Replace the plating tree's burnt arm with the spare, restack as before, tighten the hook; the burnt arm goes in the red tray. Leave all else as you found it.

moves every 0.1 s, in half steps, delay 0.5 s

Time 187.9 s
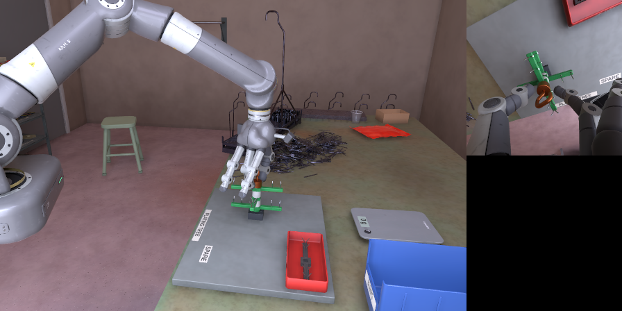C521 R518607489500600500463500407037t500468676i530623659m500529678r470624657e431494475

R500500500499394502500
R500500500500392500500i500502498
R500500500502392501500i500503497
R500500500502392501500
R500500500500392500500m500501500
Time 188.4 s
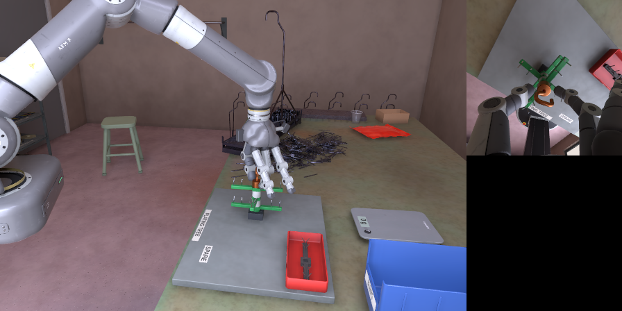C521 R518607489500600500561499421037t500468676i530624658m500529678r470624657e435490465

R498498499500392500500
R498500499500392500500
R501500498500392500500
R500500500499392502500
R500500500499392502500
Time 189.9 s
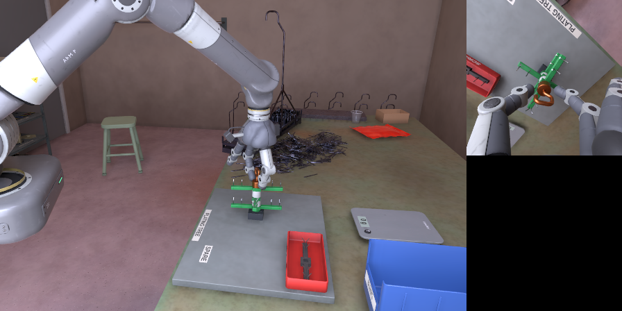C521 R518607489501600500441501581038t500469676i530622659m500530678r470624657e447489440

R499500502500496500500t500504500m500495500
Rt500499500m500499500
R500500500500502500500t500503499i500499501m500494498r500499501
R499500502500524500500t500508497i500494505m500487495r500494505
R500500500500550500500t500513496i500493506m500481493r500493506
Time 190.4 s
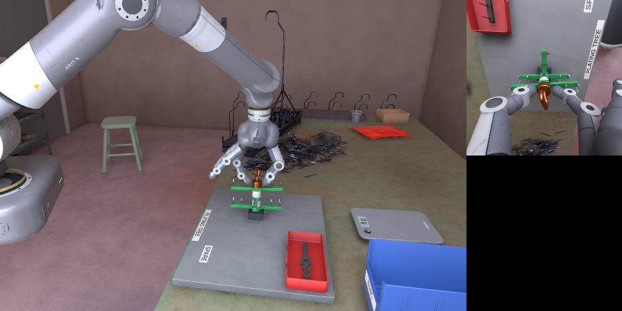C521 R518607489500600500401500513027t500473676i530624657m500524678r470624657e450491435

R500500500500576500500i500492506m500483494r500492506
R500500500500594500500i500492506r500492506
R500500500500604500500i500492506m500483493r500492506
R500500500500608500500i500492505r500492505
R500500500500608500500i500492505r500492505
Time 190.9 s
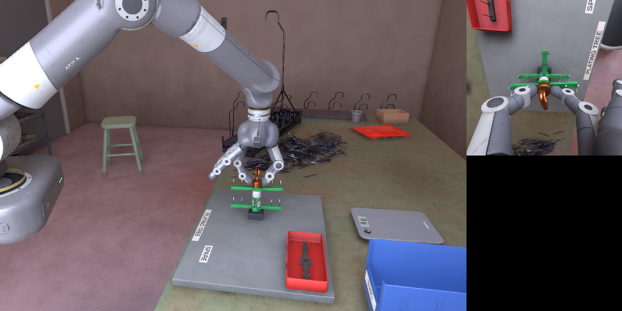C521 R518607489500600500403500525023t500475675i530621660m500521677r470621660e450491436

R500500500500608500500i500492505r500492505
R501500498498608499500i500492505r500492505
R501500498498608499500i500492505m500483494r500492504
R501500498500608500500i500493504r500493504
R500500497500608500500r500494503
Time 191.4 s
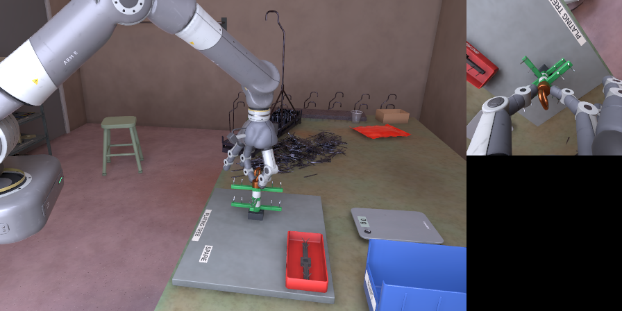C521 R518607489500600500462500592022t500476675i530609668m500521677r470609669e446489443

R498500499500608500500
R500500500501608498500e481500536
R500500500500610500500
R498500499500608500500
R498500499500608500500
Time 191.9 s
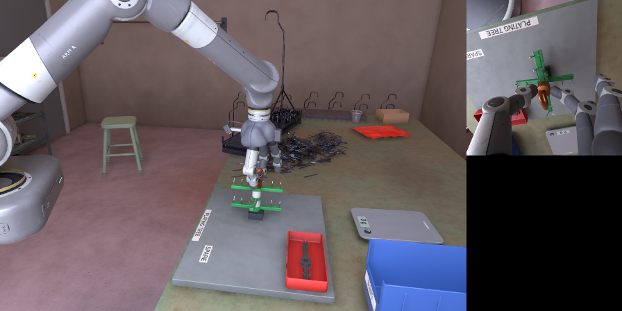C521 R518607489500600500560500580022t500476675i530598675m500521677r470598675e442489451

R498500499500608500500
R500500500498608499500
R500500500498610499500
R500500500500608500500
R500500500500608500500
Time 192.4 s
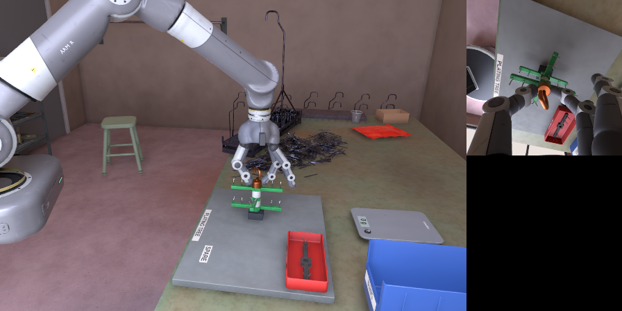C521 R518607489500600500599500489022t500476675i530597676m500521678r470595676e438489460

R500500500500608500500
R500500500500608500500
R498500499498608499500
R497500500498608499500t500510497m500484494
R499500502500608500500t500505499m500493498
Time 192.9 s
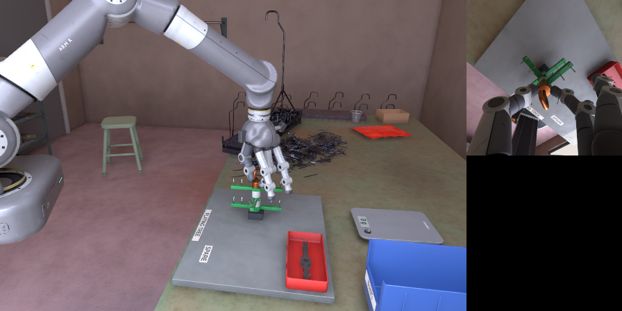C521 R518607489500600500541500409022t500476675i530597676m500521678r470595676e434492469

R500500500500608500500t500499500m500501500
R500500500500576500500t500498500m500502500
R500500500498530499500t500497500m500503500
Rt500496500m500503500
R500500500500500500500t500495500i500510494m500505500r500511494
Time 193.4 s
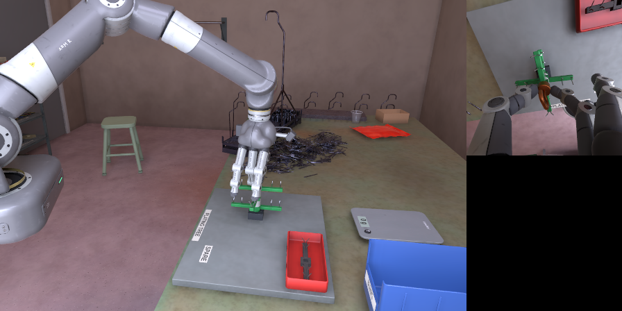C521 R518607489500600500442500419022t500476675i530597676m500521678r470595676e429497479

R500500500i500516490m500505500r500517491
Ri500520487r500523486
R500500500500498500500i500516489r500516489
R500500500500480500500i500512491r500510492
R498500499500456500500i500507494r500505496
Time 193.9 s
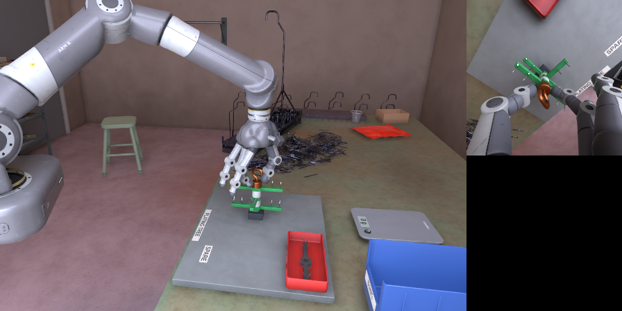C521 R518608489500600499412500452030t500472676i530597676m500525678r470595676e427500482

R500498497500430500500i500504496r500505496
R501498498500412500500r500505496
R500498500500402500500i500502499r500503497
R500500500500400500500
R500500500500398500500
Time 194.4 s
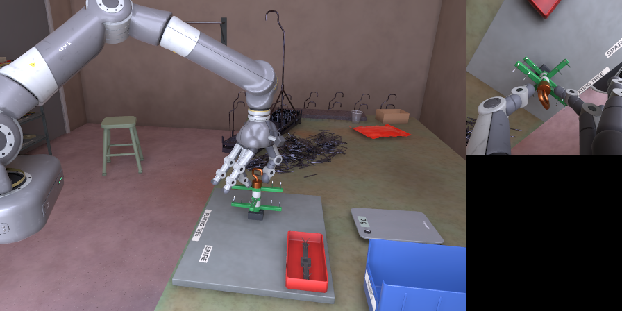C521 R518608489500600500421500438037t500469676i530622659m500529678r470619662e428498481

R500500500500400500500r500501499
R500498500500400500500
R500498500500400503500
R500498500500400503500
R500500500500400500500
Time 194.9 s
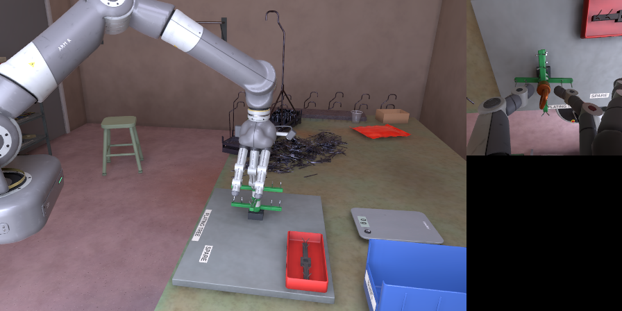C521 R518608489500600500501500400038t500469676i530625657m500529678r470624658e432493472

R500500500500400500500
R500500500500400500500
R501500498500400500500
R498500499500400500500
R500500500502400501500
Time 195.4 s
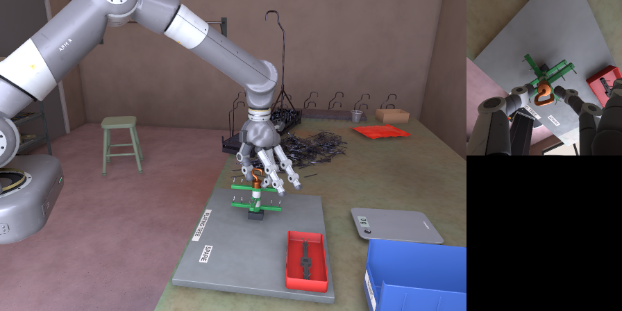C521 R518607489500600500577500436038t500469676i530625657m500529678r470624657e436490463

R500500500500400503500
R500500500499400502500
R500500500500400500500
R500500500500400500500
R501500498500400500500
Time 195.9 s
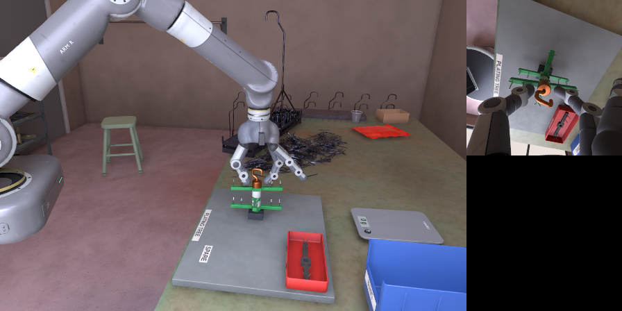C521 R518607489501600500596499527037t500469676i530625657m500529678r470624657e440488454

R500500500500400500500
R498500499500400500500t500501500m500499500e510502480
R498500499500400500500t500504500m500496500
R500502500500400500500
R500502500500430500500t500504500m500496500
